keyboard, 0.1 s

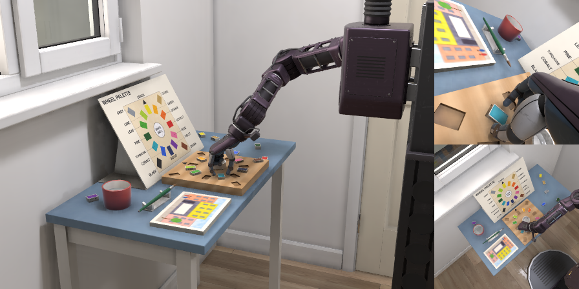R 8 579 1486, 0 100 0, -99 0 -13, 18, tips 13 18 104, 13 61 105, 6 36 62, -8 33 55, -18 32 49. Base. Camera 623, 0 31 95, 100 1 0

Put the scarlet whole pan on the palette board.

> d4 r7 w5 z2
